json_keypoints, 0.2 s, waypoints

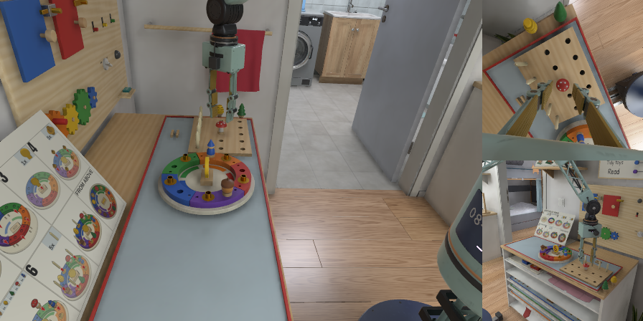R 660 -621 104, 0 0 -100, -82 57 0, 56. Base. Camera 669 435 557, -7 -85 -52, -100 5 6
{"arm": {"points": [659.6, -620.8, 224.4, 690.8, -642.2, 104.4, 628.5, -599.0, 104.5]}, "base": [0.0, 0.0, 0.000]}

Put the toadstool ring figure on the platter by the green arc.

{"arm": {"points": [660.6, -619.8, 211.0, 691.2, -641.5, 90.9, 628.9, -598.3, 91.1]}, "base": [-0.6, 0.1, 0.000]}
